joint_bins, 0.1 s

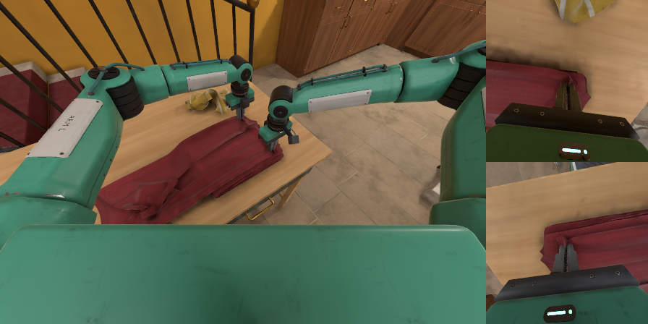R joints 100 32 -114 111 91 -69 43, 513 -110 876, 0 0 -100, -57 82 0, 3. L joints 87 11 -98 67 91 -81 -89, 687 12 876, 0 0 -100, 57 -83 0, 4. Torso joints 605. Base. Head 0 57. Camera 122 0 1382, 54 0 -84, 0 -100 0

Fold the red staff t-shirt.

129 129 129 130 129 127 128 6 130 128 127 129 130 127 129 4 128 128 128 128 128 128
